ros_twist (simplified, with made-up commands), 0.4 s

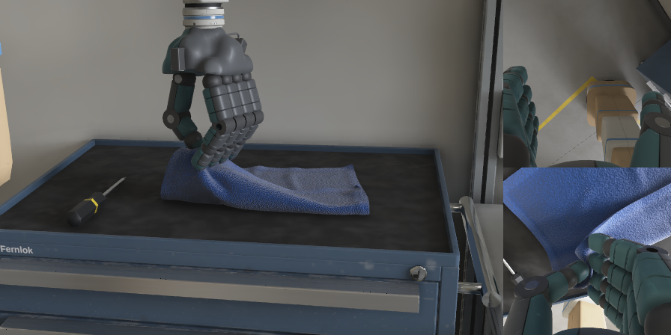R 302 -560 94, -9 7 -99, -89 -45 5, 0, tips 0 -11 176, 43 12 181, 14 12 181, -14 12 181, -43 12 181. L 652 241 98, 0 0 -100, 0 -100 0, 156, tips 0 97 180, 43 -93 183, 14 -93 183, -14 -93 183, -43 -93 183. Camera -586 -41 407, 79 -53 -32, -56 -82 -3

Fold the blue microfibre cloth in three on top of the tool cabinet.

right_twist: {linear: {x: 0.002, y: 0.000, z: 0.001}, angular: {x: 0.00, y: 0.00, z: 0.00}}
right_gripper: {position: 0.000}
right_thumb: {thumb_x: 0.000, thumb_y: 0.000, thumb_z: 0.000}
right_index: {index_x: 0.000, index_y: 0.000, index_z: 0.000}
right_middle: {middle_x: 0.000, middle_y: 0.000, middle_z: 0.000}
right_ring: {ring_x: 0.000, ring_y: 0.000, ring_z: 0.000}
right_little: {little_x: 0.000, little_y: 0.000, little_z: 0.000}
left_twist: {linear: {x: 0.000, y: 0.000, z: 0.000}, angular: {x: 0.00, y: 0.00, z: 0.00}}
left_gripper: {position: 0.156}
left_thumb: {thumb_x: 0.000, thumb_y: 0.000, thumb_z: 0.000}
left_index: {index_x: 0.000, index_y: 0.000, index_z: 0.000}
left_middle: {middle_x: 0.000, middle_y: 0.000, middle_z: 0.000}
left_ring: {ring_x: 0.000, ring_y: 0.000, ring_z: 0.000}
left_little: {little_x: 0.000, little_y: 0.000, little_z: 0.000}
